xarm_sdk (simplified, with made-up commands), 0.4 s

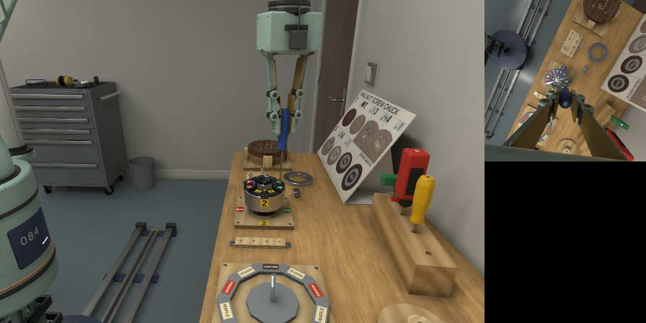R 797 68 243, 0 0 -100, 94 33 0, 25. Camera 730 -645 432, -4 93 -38, 100 5 0
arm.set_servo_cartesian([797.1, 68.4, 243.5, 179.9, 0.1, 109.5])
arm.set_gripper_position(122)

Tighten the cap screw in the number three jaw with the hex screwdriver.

arm.set_servo_cartesian([796.8, 68.4, 241.9, 180.1, 0.0, 146.9])
arm.set_gripper_position(0)
